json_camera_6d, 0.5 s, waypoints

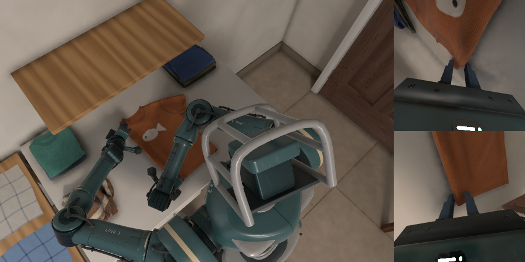R -84 189 1108, 16 -13 98, 65 -73 -20, 25. L -309 -10 1204, -5 -44 90, -58 75 33, 26. Base. Camera 1891, 1 -43 -90
{"right": {"position": [-0.084, 0.189, 1.108], "rotation": [-0.741, -0.671, 0.031, 0.652, -0.730, -0.203], "gripper": 0.025}, "left": {"position": [-0.309, -0.010, 1.204], "rotation": [0.815, 0.503, 0.288, -0.577, 0.746, 0.332], "gripper": 0.026}, "base": [0.000, 0.000, 0.000]}

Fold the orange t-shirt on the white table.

{"right": {"position": [-0.084, 0.188, 1.106], "rotation": [-0.739, -0.673, 0.031, 0.656, -0.730, -0.194], "gripper": 0.025}, "left": {"position": [-0.310, -0.011, 1.201], "rotation": [0.810, 0.509, 0.291, -0.584, 0.747, 0.318], "gripper": 0.026}, "base": [0.000, 0.000, 0.000]}
